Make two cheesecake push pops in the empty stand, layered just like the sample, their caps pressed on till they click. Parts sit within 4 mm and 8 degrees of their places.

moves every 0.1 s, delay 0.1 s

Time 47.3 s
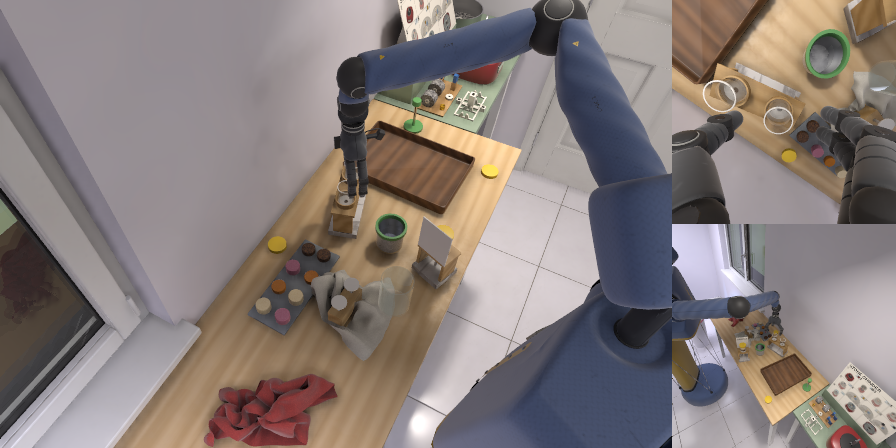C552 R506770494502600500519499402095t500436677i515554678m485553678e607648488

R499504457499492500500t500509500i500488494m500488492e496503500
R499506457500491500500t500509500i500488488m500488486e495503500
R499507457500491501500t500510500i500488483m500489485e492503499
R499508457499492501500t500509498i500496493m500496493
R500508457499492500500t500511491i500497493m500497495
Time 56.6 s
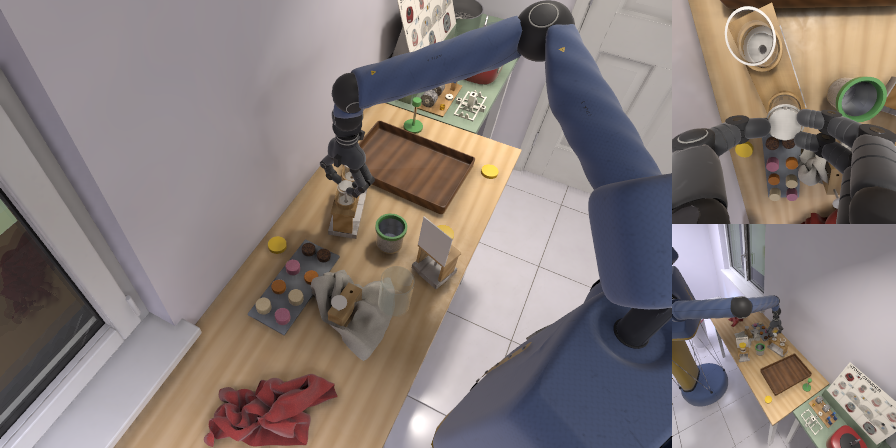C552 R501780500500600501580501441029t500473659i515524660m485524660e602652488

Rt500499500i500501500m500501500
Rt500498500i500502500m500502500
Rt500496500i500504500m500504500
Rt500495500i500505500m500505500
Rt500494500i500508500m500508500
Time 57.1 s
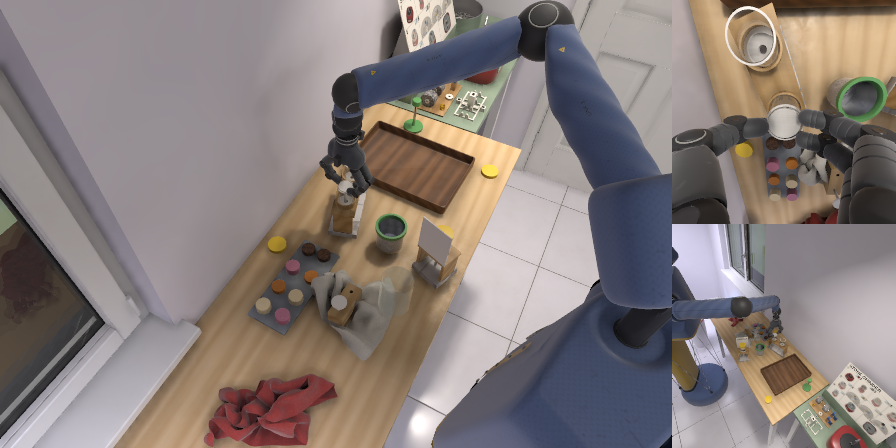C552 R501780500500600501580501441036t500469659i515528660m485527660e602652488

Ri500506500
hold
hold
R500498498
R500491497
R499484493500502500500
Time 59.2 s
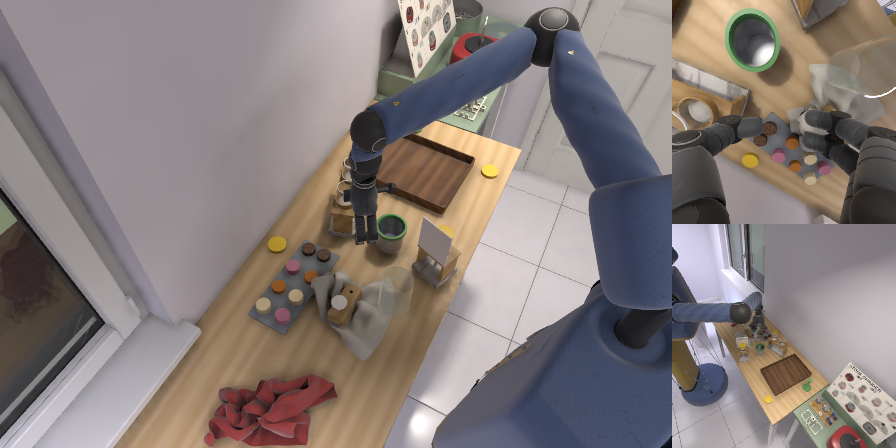C552 R512781459500600501506501400047t500464659i515533660m485534660e607657490

R507507469500518500500e491492496
R505506469499518500500e492499498
R504506469499518500500
R501507469499518500500
R497507470500518500500
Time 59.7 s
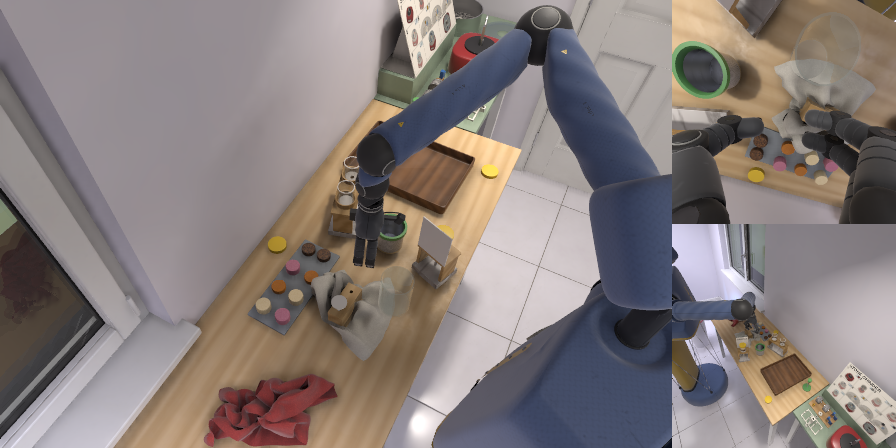C552 R514785443500600501474501404047t500464659i515533660m485534660e601657489

R493507470500517500500
R489507470500517500500
R486507472499518500500
R484507473499518500500e475511493
R481506476500518500500
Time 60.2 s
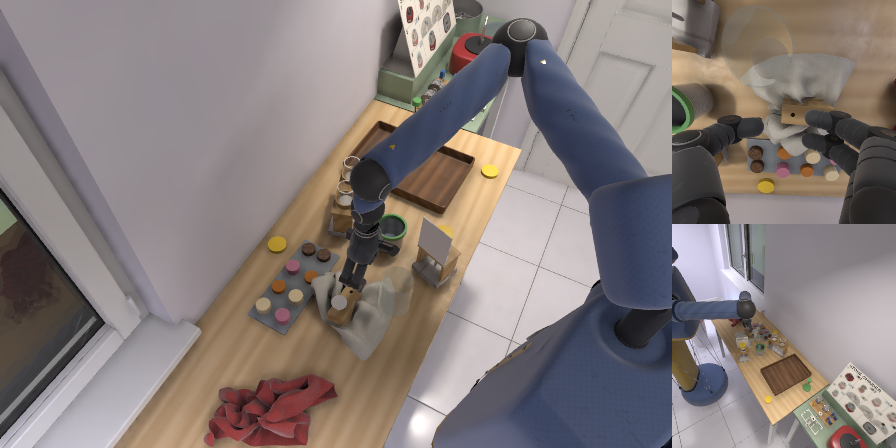C552 R509789428500600500444500417047t500464659i515533660m485534660e588663486

R479505478500517500500
R477506479500517500500
R477505481500517500500
R480503485500514501500
R486503489500510501500e487506494
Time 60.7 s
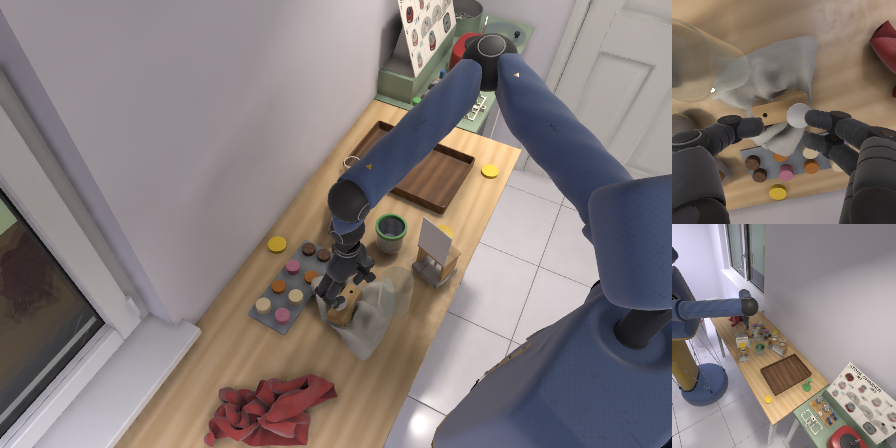C552 R497792418501600500421501439047t500464659i515533660m485534660e574668482

R493504494500506500500
R497504497
R500504498
R500502499
hold
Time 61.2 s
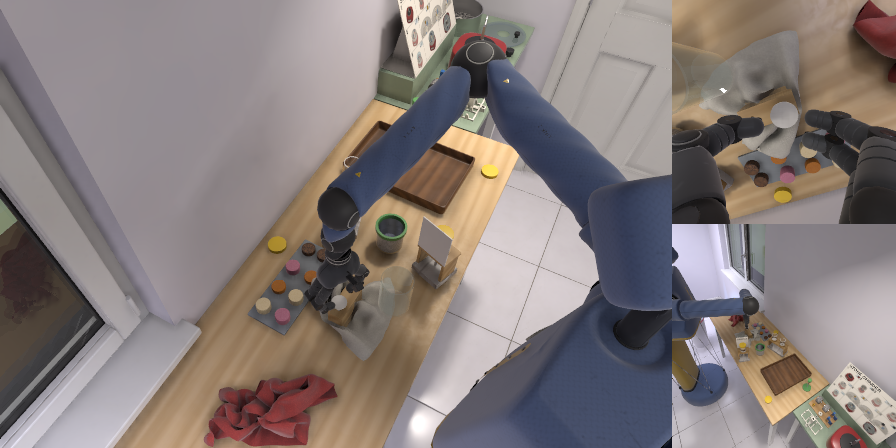C552 R495795416501600500416500445047t500464659i515533660m485534660e571669480

hold
hold
R501507498
R501515498501500501500
R501517498
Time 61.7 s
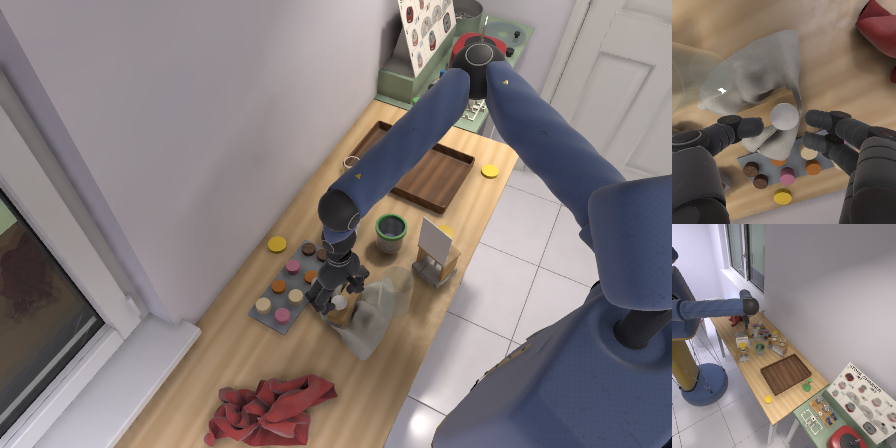C552 R495798416500600500417500445047t500464659i515533660m485534660e571672481

R500513498
R500508498
R500503498
R500500499
hold
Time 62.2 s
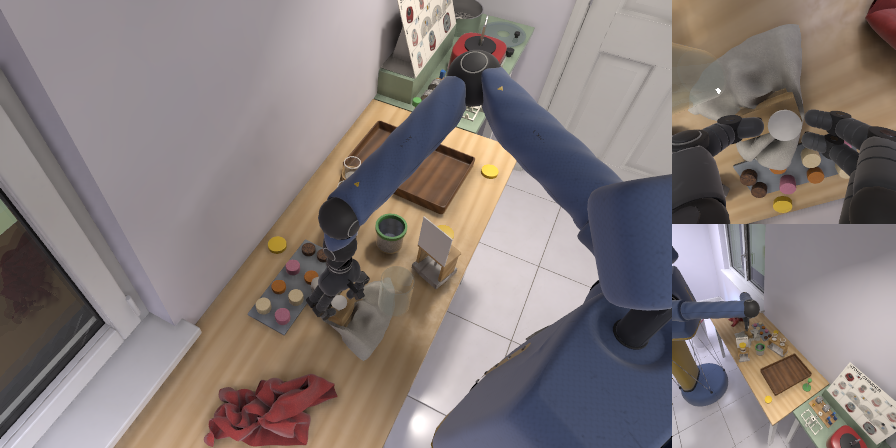C552 R495802416500600501417500445047t500464659i515533660m485534660e570675481

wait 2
Rt500507500i500491500m500491500
Rt500511500i500489500m500488500
Ri500495500m500494500
Rt500501500i500495500m500495500
Rt500499499i500498499m500499499
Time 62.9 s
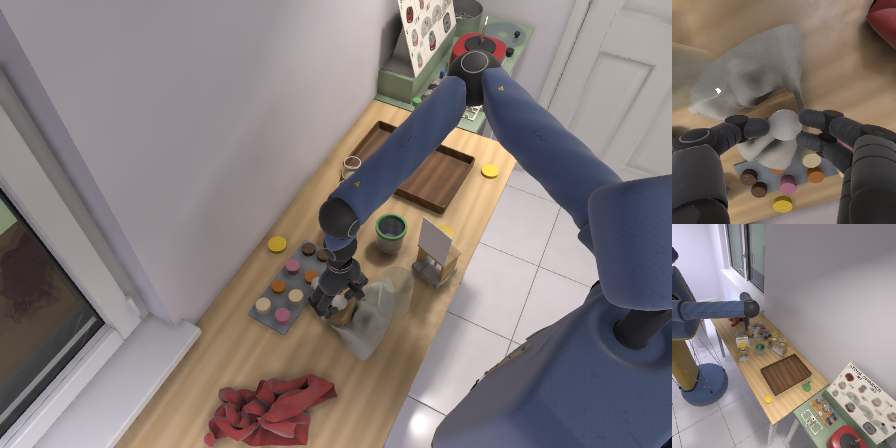C552 R495802416500600501417500445032t500472660i515527661m485526661e570675481

Rt500501498i500496498m500497498
Ri500498498
R500499498t500504498i500497499m500497499
R500497498i500498500
R500496498
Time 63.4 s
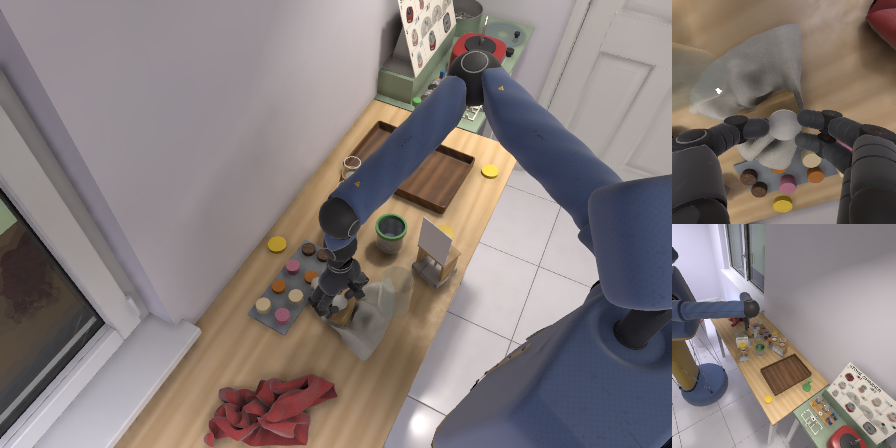C552 R495802416500600501417500445030t500472658i515524660m485524659e570675481

R500493499t500503499i500498500
R500487499
R500478499t500505499i500496499m500496499
R500467498e504465496
R505460502500498500500e510451495
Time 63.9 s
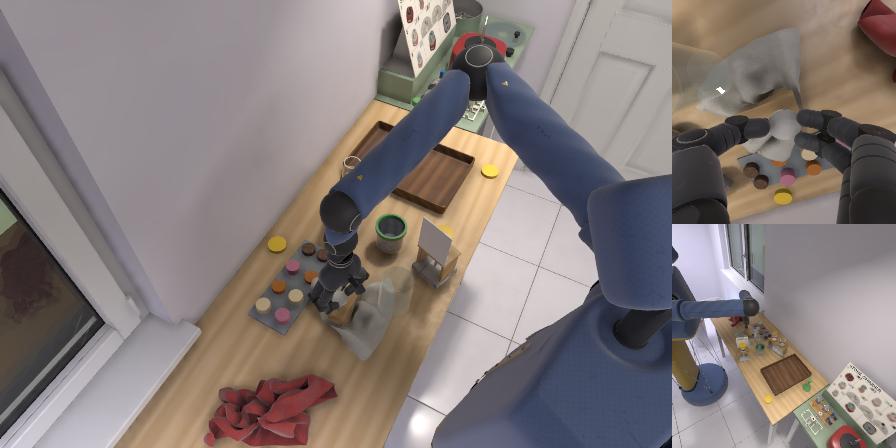C552 R495793417499600501416500445029t500472659i515524660m485524660e572667480

R513456508500494500500e522452499
R524461517499490499500
R532468526499487499500
R534475534499485499500
R532478538500484500500e553484513
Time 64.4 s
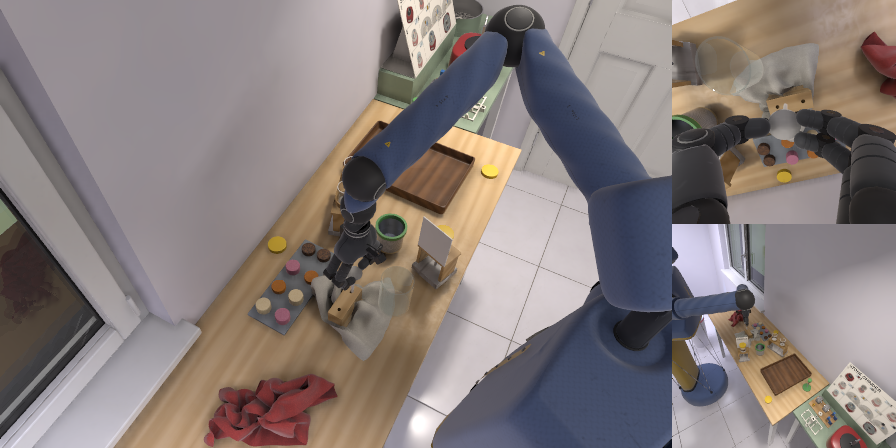C552 R508775427499600500428499430029t500472659i515523660m485524660e592649484

R527480542500484500500e551485510
R521480545500484499500e547487508
R513481548500484499500e539489505
R506482550501484499500e530489502
R500483551501484499500e523491501
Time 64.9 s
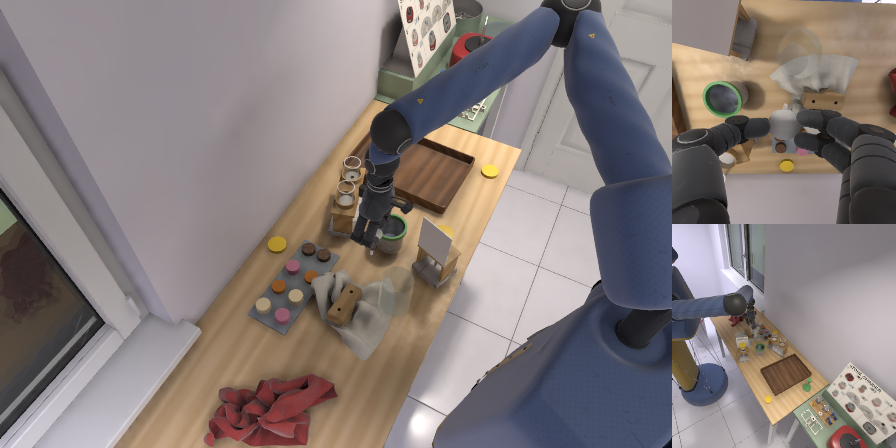C552 R518765452499600499452499412029t500472659i515523660m485524660e614641487

R494484551501484500500e515493500
R490485551501484500500e508494499
R487485551501484500500e500494497
R485486550501484500500e493494496
R483487551501484500500e489494496
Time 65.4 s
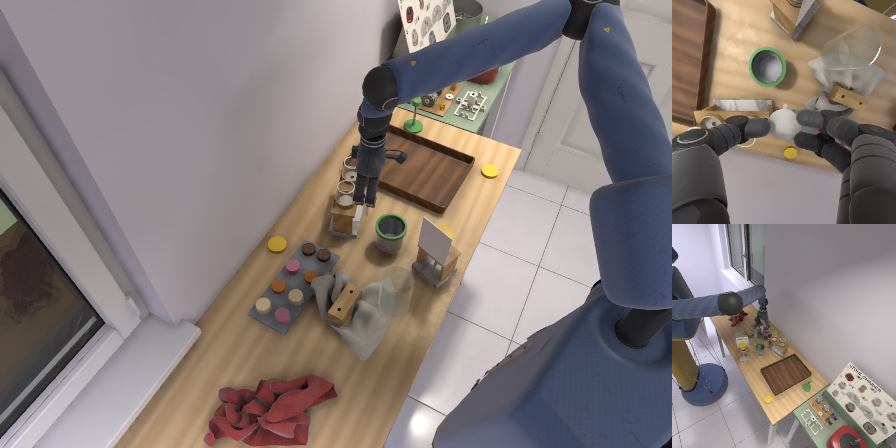C552 R514758480500600499480499402029t500472659i515523660m485524660e618637486

R482488550501484500500
R483489550502484500500
R485490551502484501500
R488491552501484501500e481498495
R492493549501485500500e482503497
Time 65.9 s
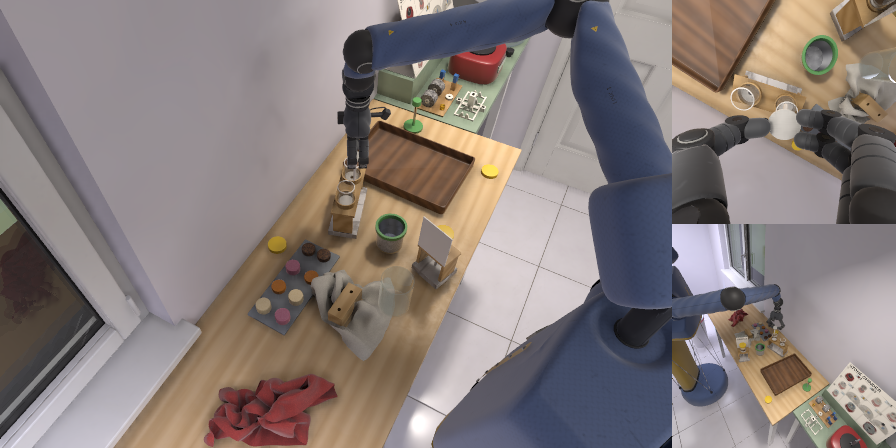C552 R507753508500600498509498400029t500472659i515523660m485524660e610635483

R496494544502487500500e486508500
R499499534502489500500e490509501
R501502522502492501500e492506501
R501504510501496500500
R500504502
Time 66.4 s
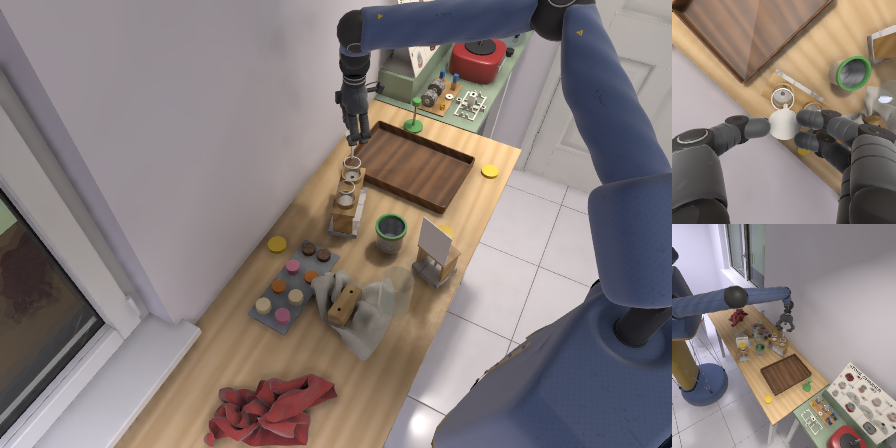C552 R507753525500600499526499404029t500472659i515523660m485524660e605637483

R500504499501500500500
R500503498
R500501498
R500501498t500506497m500496499
hold
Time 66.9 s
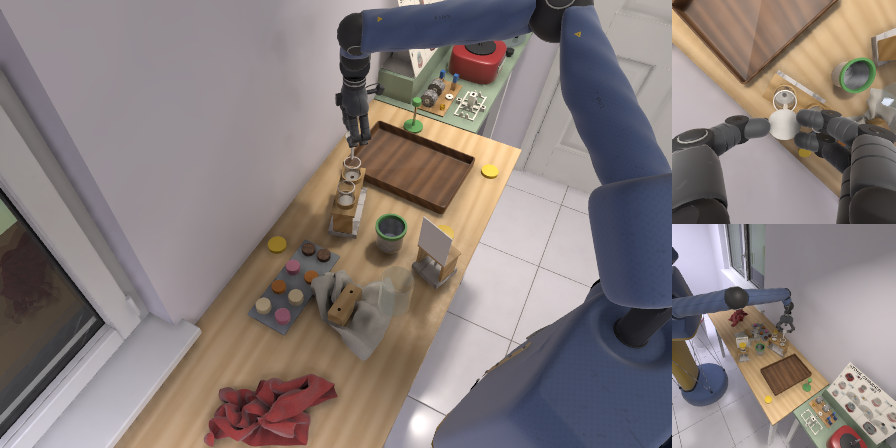C552 R507755525500600500527500404029t500472659i515523660m485524660e605638484

hold
hold
R500506498501500500500
R500514498
R500525498502500500500
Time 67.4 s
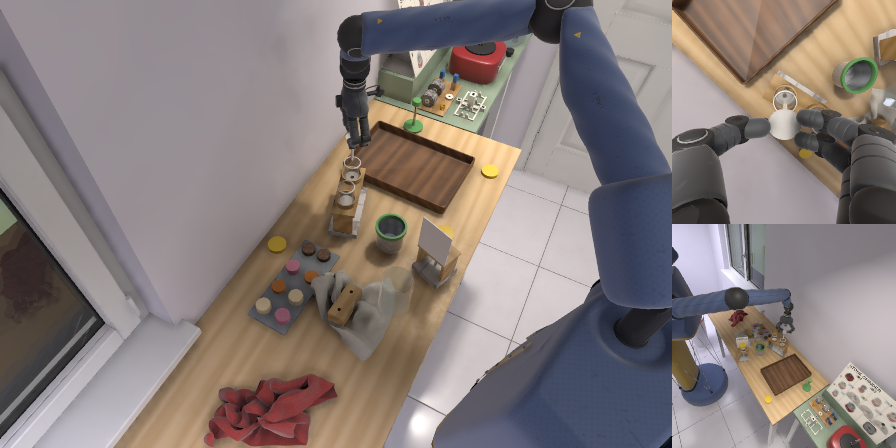C552 R507758525500600500527500404029t500472659i515524660m485524660e605640484

R500531498503500500500
R501531498
R501527498502500500500
R500520498
R500514497
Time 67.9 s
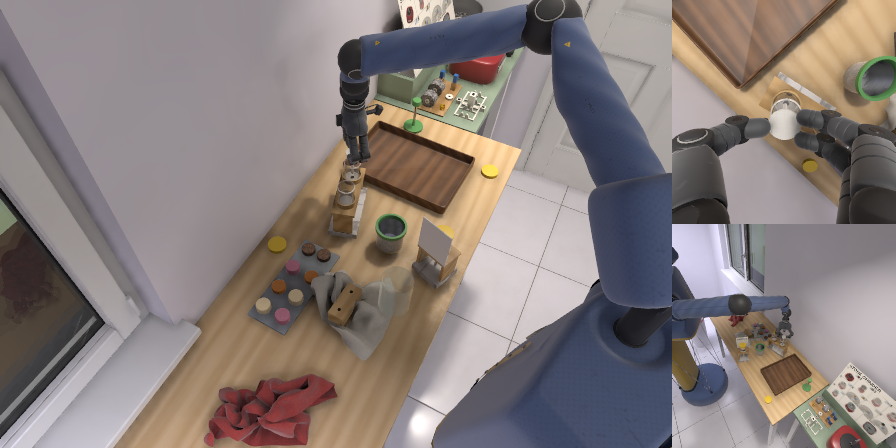C552 R507774525501600504527503404029t500472659i515524660m485524660e604648487

R500509498
R500508498
R499508499
R500508499
R500504499
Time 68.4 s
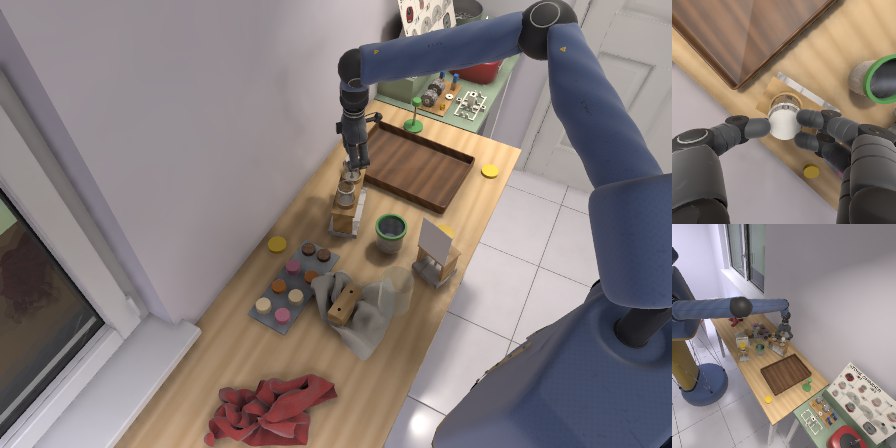C552 R507779525501600504527503404029t500472659i515524660m485524660e603652488

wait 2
Rt500504498i500497499m500497499
Rt500501500i500499500m500499500
Rt500499500i500501500m500501500
Rt500498500i500502500m500502500
Rt500496500i500504500m500504500
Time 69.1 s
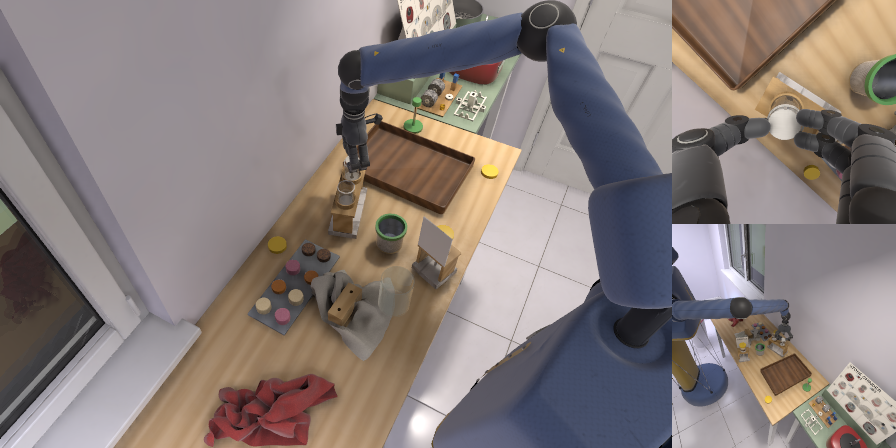C552 R507780525500600504527503404030t500472659i515524660m485524660e604652488

Rt500495500i500505500m500505500
Rt500497500i500505500m500505500
hold
hold
R500499498
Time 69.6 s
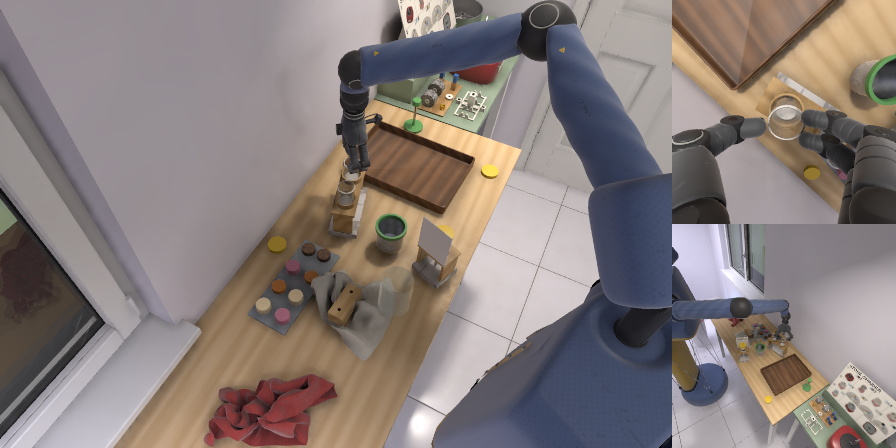C552 R507779525500600504527504404040t500467659i515530660m485530660e604652488

Rt500501500
hold
hold
R499490498
R499482498
R500479498
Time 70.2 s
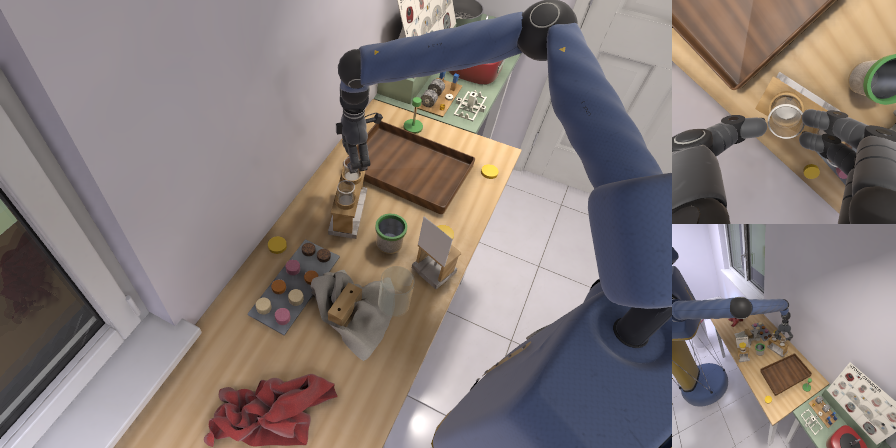C552 R507776525500600504527504404040t500468659i515530660m485530660e604650488

R500483498
R500489499
hold
hold
hold
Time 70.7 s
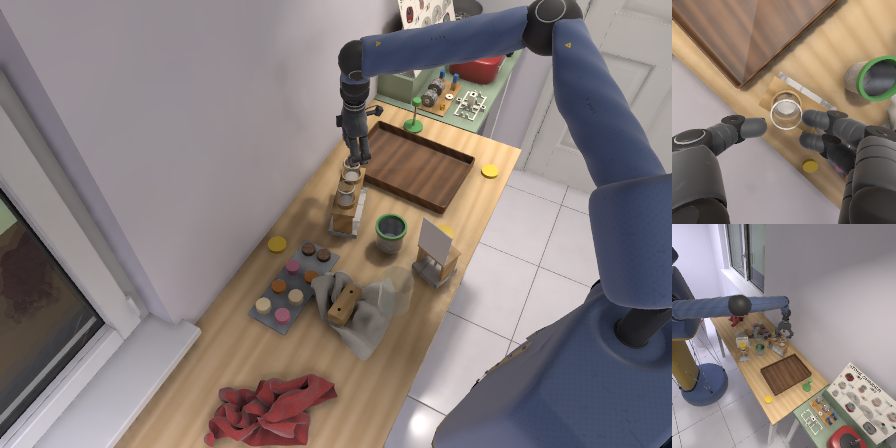C552 R507772525500600504527504404040t500468659i515530660m485530660e605648487

hold
Rt500493506i500507506m500507506
Rt500477517i500526517m500526517
Rt500454518i500547518m500546518
Rt500455511i500551510m500550510
Rt500465502
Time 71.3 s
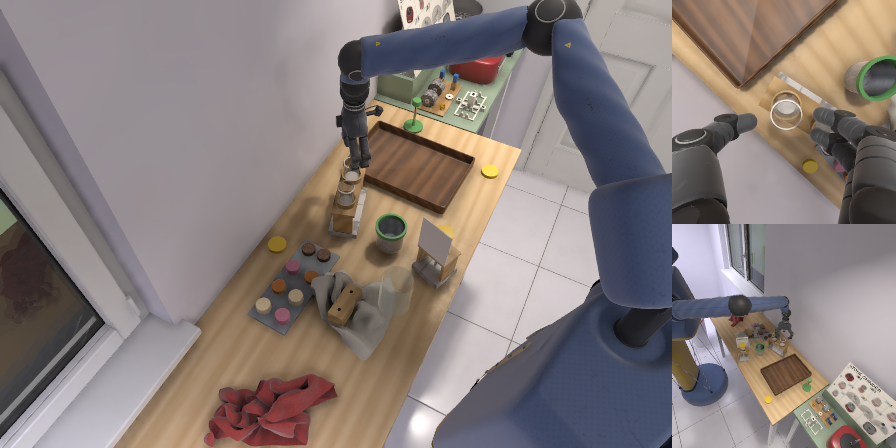C552 R507772525500600504527504404108t500435678i515566679m485565679e605648487

Rt500481497i500516498m500517498
Rt500491498
Rm500502500
R499498497500499500500t500504500i500496500m500495500
R499497491500495500500t500513500i500488500m500487500
